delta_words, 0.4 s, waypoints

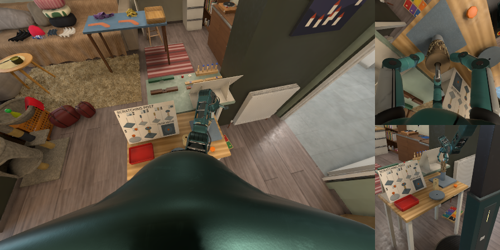R 152 724 501, 0 100 0, -80 0 -59, 60, tips 0 -40 152, 33 19 152, -33 19 152. Base. Camera 971, 0 87 50, 100 0 0

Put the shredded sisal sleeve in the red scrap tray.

R down 24 tipaway 0 open 6t500498501i502501501m497501500
